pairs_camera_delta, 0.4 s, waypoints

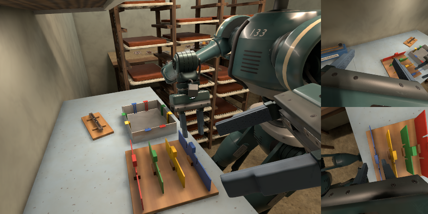R 99 76 550, 13 98 15, -97 16 -20, 41. L 84 51 220, -86 37 35, 24 -33 92, 110. Base. Camera 1261, -6 -89 -45

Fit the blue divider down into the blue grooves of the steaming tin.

R: position x=-1 y=+43 z=+3 rotation rx=+0.0 ry=-0.4 rz=-0.2 grip=-13 | base forward=+0 left=+0 turn_left=+0.0
